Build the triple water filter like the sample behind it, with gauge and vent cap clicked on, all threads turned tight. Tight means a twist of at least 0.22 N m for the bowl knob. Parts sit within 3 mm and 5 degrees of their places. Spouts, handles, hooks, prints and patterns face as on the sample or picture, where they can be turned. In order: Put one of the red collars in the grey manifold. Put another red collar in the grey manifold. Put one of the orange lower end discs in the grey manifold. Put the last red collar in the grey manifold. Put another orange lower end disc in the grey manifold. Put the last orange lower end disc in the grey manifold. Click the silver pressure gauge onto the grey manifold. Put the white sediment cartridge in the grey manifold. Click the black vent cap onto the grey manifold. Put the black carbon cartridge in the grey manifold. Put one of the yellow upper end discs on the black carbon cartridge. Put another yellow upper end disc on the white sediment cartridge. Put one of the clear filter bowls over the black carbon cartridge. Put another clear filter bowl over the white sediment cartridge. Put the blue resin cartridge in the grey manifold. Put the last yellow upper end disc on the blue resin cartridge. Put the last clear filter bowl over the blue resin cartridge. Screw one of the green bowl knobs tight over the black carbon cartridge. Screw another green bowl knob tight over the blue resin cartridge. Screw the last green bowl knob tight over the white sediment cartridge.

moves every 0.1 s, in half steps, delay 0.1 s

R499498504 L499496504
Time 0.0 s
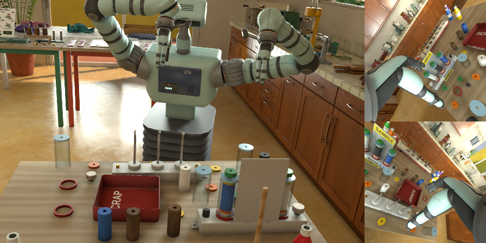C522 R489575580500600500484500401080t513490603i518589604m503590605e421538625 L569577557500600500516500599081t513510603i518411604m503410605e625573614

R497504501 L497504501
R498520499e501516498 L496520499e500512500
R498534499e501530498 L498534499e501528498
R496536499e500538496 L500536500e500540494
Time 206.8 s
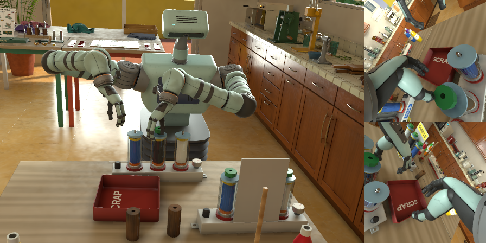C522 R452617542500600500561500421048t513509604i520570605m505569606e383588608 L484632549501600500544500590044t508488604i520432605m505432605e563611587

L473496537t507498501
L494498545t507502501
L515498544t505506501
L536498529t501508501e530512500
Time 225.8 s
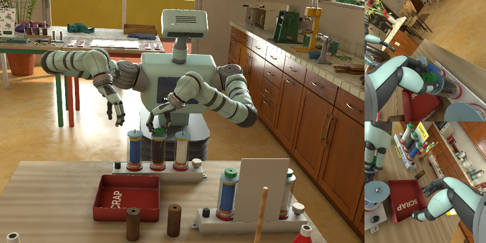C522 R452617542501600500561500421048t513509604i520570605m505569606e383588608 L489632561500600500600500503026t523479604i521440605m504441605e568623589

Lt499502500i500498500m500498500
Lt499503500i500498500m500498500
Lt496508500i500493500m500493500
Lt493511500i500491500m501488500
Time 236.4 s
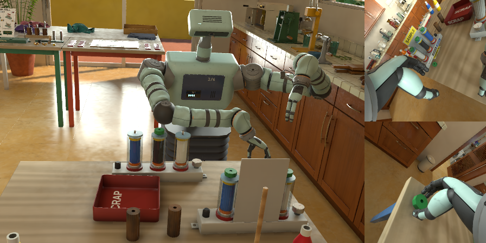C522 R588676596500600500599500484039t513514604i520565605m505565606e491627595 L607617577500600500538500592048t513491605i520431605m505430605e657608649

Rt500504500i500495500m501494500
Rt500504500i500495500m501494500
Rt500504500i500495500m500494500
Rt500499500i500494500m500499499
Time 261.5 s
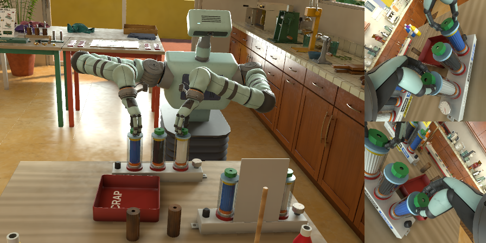C522 R467633559500600501520501402026t510520604i521560605m505559605e406592629 L509632564501600501563499578026t514480604i520442605m505440605e590616605

R502496501499592502500t506518495 L503496499499604502500
R502496501499592502500t507517496i498491498m500492498 L502496501499604502500t499483495i499506498m500508498
R502496501499590502500t504509498i499496499m500496499 L500496500499606502500t499491498i499503499m500504499
R500496500499592502500t501500500i499500500m499500500 L500496500499606502500t499500500i500501500m500500499
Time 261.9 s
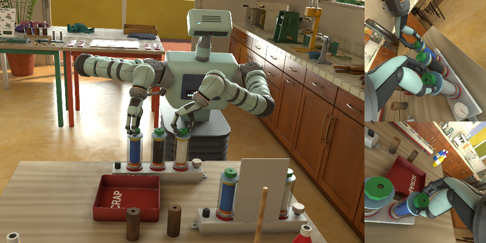C522 R467633559501600501452501412026t509520604i521559605m506559605e415591617 L510632564501600500600499509027t515480604i520442605m506440605e583616605

R500494500499550502500t501499500i500501500m500501500 L500496500499556502500t499501500i500499500m500499500
R502494501499476502500t504499500i500502500m500502500 L499496502500470500500t499501500i500499500m500498500e515516501
R506496502500428500500t505499500i500503500m500503500 L501496503500416500500t498501499i500498500m500497500
R503496503498412499500t503499500i500503500m500503500 L503496503499400502500t499501500i500497500m500496500
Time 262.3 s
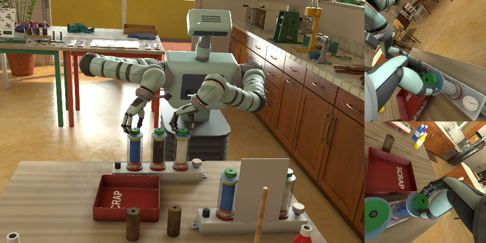C522 R467633558500600501442501418031t507517604i521561605m506560605e414592617 L509632564501600500600499496032t515484605i521440605m506439605e584617606

R501496503498410499500t504495500i500505500m500505500 L502498505499396502500t499504500i500493500m500495500
R501494503498410499500i499504500 L500498504500396500500t499504500i499494500e522488498
R499496502498410499500 L499496502500396500500i499496500
R499496502500410500500 L499496502499396502500t499501500
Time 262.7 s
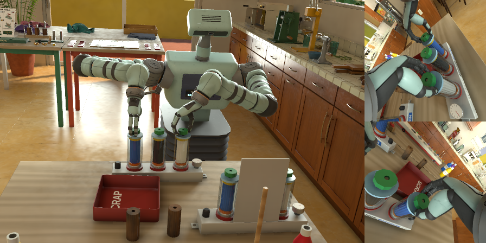C522 R467633558500600500508500400040t511513604i521566605m505565605e406593629 L509633564501600500573499568041t514487604i520434605m506434605e590614605

R501496503500410500500t501506500i500495500m500495500 L502496501499396502500t499494500i500505500m500504500
R502496501499410497500i500495500m500495500 L504496501501396503500
R502496501499410497500i500495500 L503496503502396501500i500505500
R502496501500410500500t500504500i500495500m500500501 L501496503500396500500t500496500i500505500m500504500
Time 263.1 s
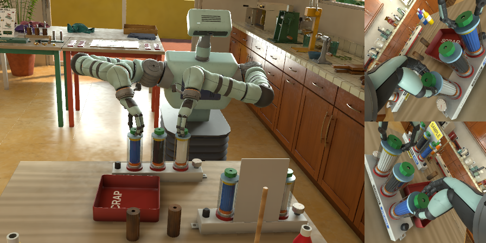C522 R467633558500600500570500428033t512517604i520563605m505562605e405596630 L509633564500600500502500600033t513483604i520438605m506437605e580602605

R501496503500430500500i500499500m500501500e516524463 L501494503498418499500t500497500m500504501
R503496503498466499500t500506499i499497499m500497499 L501494503500462500500i500501500m500501500
Rt501513497i499493498m500493497 Lt503488498i499503499m500503499
R503496503m500493498 Lt503481495i499506498m499506497
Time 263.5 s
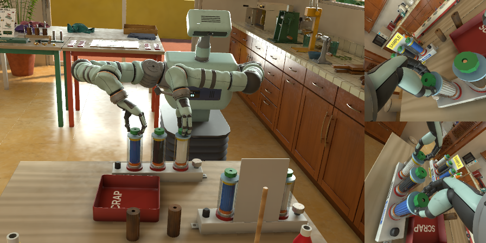C522 R467633558501600500593499462030t512519604i520562605m505561605e407599626 L509632564500600500457500590031t511483605i520440605m506439605e571594607

Rt501513498i499492499m500494499 L502496505500500500500t503485497i499505499m499505499
Rt502512497 L503496503t503484496i499506499m500505498
Lt503483496i499507499m500506498
Rt502512497 Lt502485496i499506498
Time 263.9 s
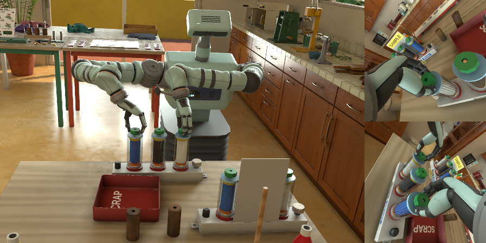C522 R467633558501600500593499462028t512520604i520561605m506560605e407599626 L509632564500600500457500590029t512481604i520441605m505439605e571594607

R503496503500504500500 L503496503500506500500t502482495i499508498m500507498
R501496503500530500500 L503498503500544500500t502481495
R501496503502558501500 L503498503500584500500
R503496503501570503500t504514497i499492498m499493498 L503496503500600500500t502484496i500507499
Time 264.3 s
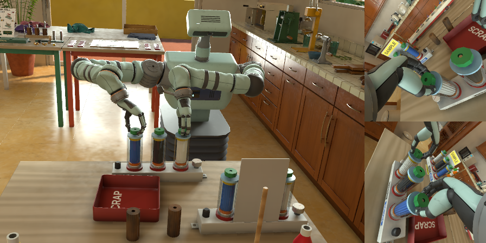C522 R467633558500600500582500442028t509519604i521560605m506561605e405596629 L509632564500600500488500599029t513481604i519440605m505439605e579601605

R502496501499572502500t506517496i498491498m499491497 L501498503502604501500t501482495i499508498
R498498499498572499500t506519495m499490497 L500498500501606503500i499509498
R496498499498572499500t507519495 L500496500499606502500
R499498502500572500500t508519495i498492498 L499496502500604500500
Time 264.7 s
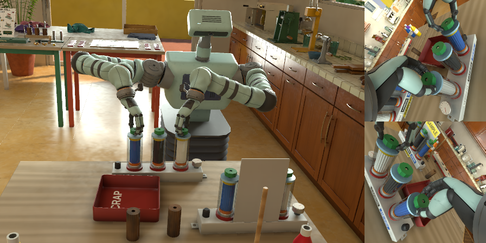C522 R467633558500600500540500408025t508521604i520559605m505558605e405592632 L510632564501600500563500577029t513481604i520441605m505440605e590614605

R501496503500572500500t509517496m500493498 L499496502500604500500
R503496503500574500500t511515496m500494498 L501496503501604503500e469518503
R503496503500574500500t511510498i499494499m500496499 L499496502501606503500t500485497i500506499m500504499
R503498503501572503500t504504500i499498500m500499500 L499496502500606500500t499495499i500502500m500501500
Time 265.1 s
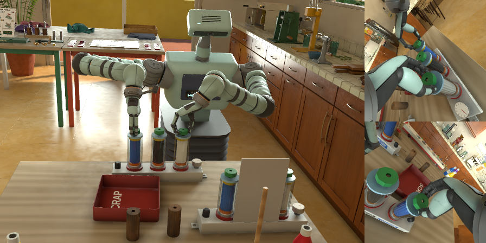C522 R466633558501600500485500401025t505521603i520559605m505558605e408593625 L510633564501600500600499509028t515482604i520441605m505441604e585617605

R505496504501564503500t501500500i500501500m500501500 L500496506499592502500t499501500i500499500m500499500
R508496501499520502500t501498500i500502500m500503500 L500496506501520503500t498501500m500497500
R510496502499472502500t502497500i500503500m500504500 L502496505500444500500t498501500i500498500m500497500
R507494505502450501500t504497500i500503500m500504500 L504496506500410500500t498501500i500497500m500497500
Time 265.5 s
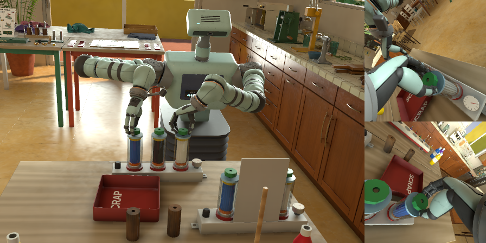C522 R467633558500600499470500405028t502519603i520561605m505559605e411593622 L509632564501600499600499492033t514484605i520440605m505439605e582615605

R503494503500446500500t505494501i500506500m500506500 L502496505500404500500t499504500i500495500m500496500e549518501
R501496503500446500500t508493501i500504500m500506500 L500498504500406500500
R499498502500448500500t509499502i500496500m500498501 L501498503501406503500t499495500i500503500m500502501
R499496502500448500500t506500501i500495500 L501496503501404503500m500504501
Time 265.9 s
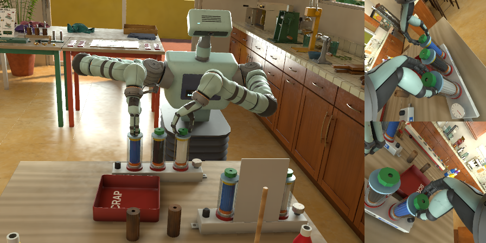C522 R467632558500600500511500401039t510513604i520565605m505565605e406593629 L510632564500600500579500561038t513487605i520436605m505436605e591616605

R501496503500446500500i500495500 L503496503500404500500t500493500
R503496503500446500500t500502500i500499500m500499500 L503496503500404500500t500498500i501500500m500500499e467458496
R503496503498456499500t500508499i499497499m500498499 L502496501499418502500t502491498i500503499m500503498
R501496503500502500500t501515498i499493499m500494498 L502496501500486500500t502485496i499508498m500507497
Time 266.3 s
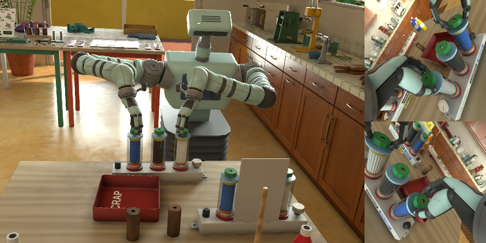C522 R467632558500600500548500412032t513516604i520561605m505561606e405593632 L510633564500600500521500598031t512482605i521439605m505438605e586606604

R503496503500548500500t502520495i499490498m500491497 L503496503500558500500i499507499m500506499
R506496502500568500500i499489497m500491497 L506496502500590500500t502484496i499507499m500506499
R504496501500572500500t504519495i498488497m499490497 L506496502500596500500t500483496i499507499m500507499
R501496503499574502500t508519495 L502496501501598503500t496483495i499509498m500508498
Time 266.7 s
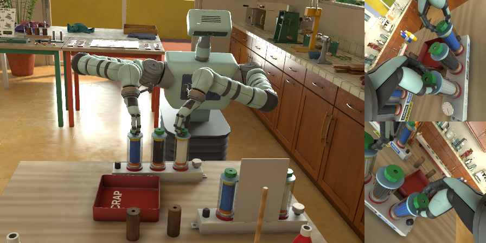C522 R467632558501600500505500400025t506521603i521558605m506559605e407593628 L510633564501600500570499571027t518479604i520440605m505440605e591614605

R501496503499574502500t511519495 L502496501501598503500t494483495
R501496503500574500500t514516496i498491498m500492497 L501496503499598502500e463514503
R500496504502576501500t513511499i498494499m500495499 L501496503501598503500t494488497i499506499m501505499
R503496503501576503500t504504500i499498500m500498500 L501496503502598501500t497496499i500502499m500502499
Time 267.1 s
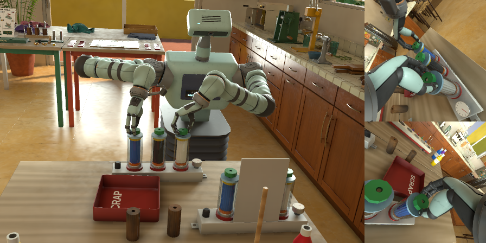C522 R466633559501600500451501413023t504522603i521559605m505557604e413592618 L510633564501600500600499506026t520479604i520441605m504441605e585616605

R508494501499564502500t499498500i501500500m500503501 L501496503499586502500t498500500i500499500m500499500
R509494499499512502500t500496500i500501499m500504500 L504496500499520504500t497501500i500498500m500498500
R507496498499456502500t502496500i500502499m500504500 L505496498501448503500t495502500i500496500m500497500
R504498501499432502500t502497500i500502500m500503500 L502496501502416501500t496503500i500496500m500497500
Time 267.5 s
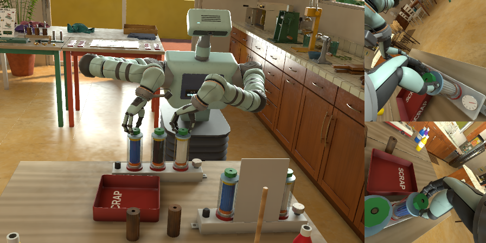C522 R468632558501600500444500417029t502519603i521560605m505561605e416592616 L510632564500600500600500491031t521481604i520438605m505437605e582615605

R500496504500430500500t503494500i500506500m500506500 L499496502500410500500t496507500i500495500m500496500e549518499
R499496504500428500500t507493501m500506500 L500496504499410502500t495507500
R499496502500428500500t510502502i499497500m500498500 L500496504499410502500t493498500i500502500m501502500
R501494503498428499500t508505501i499496500 L501496503499410502500t495495500i500505500m501504500
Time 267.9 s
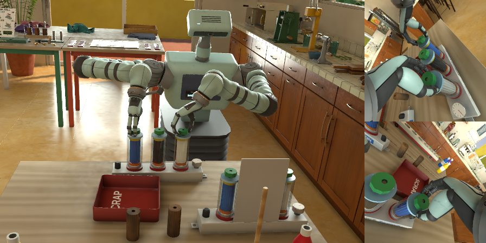C522 R467632558500600501495501400039t509513604i521565605m505566605e408594626 L510632564501600500582500557039t515486604i520434605m505435605e592615605

R501496503498428499500e483494534 L503496503499410502500m501505500
R501496503500428500500t501504500i499496500m500495500 L503496503501410503500t499496500i500504500m500504500e475462497
R501498503500436500500t501507499i499498500m500498499 L501496503501422503500t500499500i500499500m499500500
R502498501501482498500t501513497i499493499m500494498 L499498502500488500500t502492498i499503499m500503499
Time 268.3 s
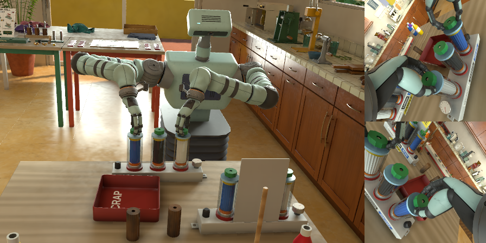C522 R467632558500600500547500412030t513518604i520561605m505561605e405593632 L510632564500600500530500595031t512482605i520438605m505439605e588606604

R501498503500532500500t501520495i499490498m500492497 L501498503500558500500t503485497i499506499m500505498
R504496501499552502500t500517496i499491498m500493498 L506496502500586500500t502485496m500506498
R502496501500556500500t501511497i499493498m500494498 L504496501500592500500t499484496i499506499m500507498
R499498502500558500500t504514496 L499496502502594501500t495484495i499509498m500508497e492536504
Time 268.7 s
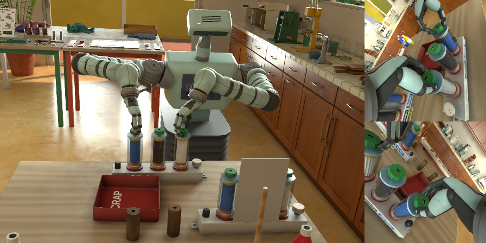C522 R467632558500600500516500401027t509520604i520559605m505560605e406593630 L510632564501600500575499566028t517479604i520438605m505440604e592613605

R501496503500558500500t505512497i499496499 L497496503501596503500t496488497i500508499m500506499
R503496503500558500500t503504500i500499500m500500501 L497496507501596503500t499496499i501503500m501500500
R503496503500554500500t503500501i500501501m500503501 L496496509499590502500t500501500i501500500m501497501
R503494503499532502500t504498501i500502501m500503501 L498496510499556502500t499501500i501500500m501497500
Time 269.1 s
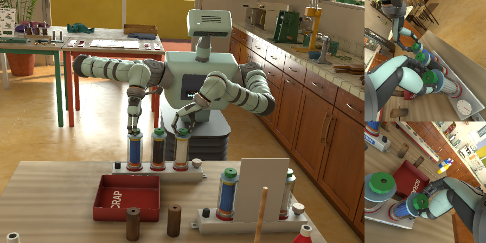C522 R467632558501600500474500404028t505519604i521560605m505560605e410593623 L510632564501600500600500502029t519481604i520439605m504440605e585615605

R503496503t504498500i500502500m500503500 L500496504501520503500t499501500i500497500m500497500
Rt503498500i500502500m500503500 Lt499502500i500496500m500497500
Rt502495500i500504500m500505500 Lt499503500m500496500
Rt503495500i499504500m500503500 Lt498503500m500498500
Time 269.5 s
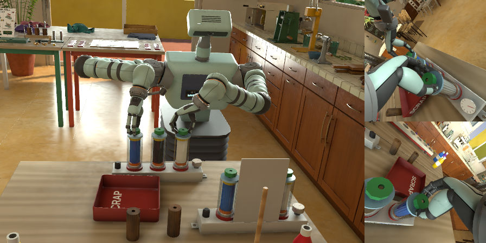C522 R467632558500600500469500405035t509516604i521563605m506564605e411593621 L510632564499600500600501493035t519483604i520435605m505436605e583615605

Rt503497500m500502500
Lt499501500
R501496503500488500500 L503496503498482499500t499501500
R501496503500470500500t501500500 L503496503500452500500t497502500m501499500
